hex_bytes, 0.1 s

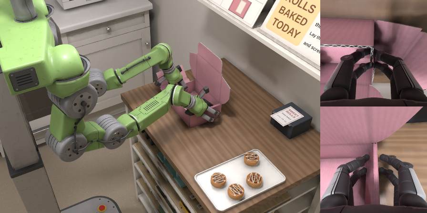R 191 1072 1216, 66 67 34, 46 0 -89, 22, tips 19 -16 147, 18 22 147, -18 21 147, -18 -25 147. L 61 1078 1383, 34 93 17, -46 1 89, 0, tips 17 1 144, 18 -11 147, -18 -6 142, -18 8 143. Base. Camera 1973, -2 65 76, 100 3 0

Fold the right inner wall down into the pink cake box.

7FE80A803800800800E368008417D880078B7CC8007897D480087A7D3800800800800800800FFF800800800800800800800800800800800800800800800
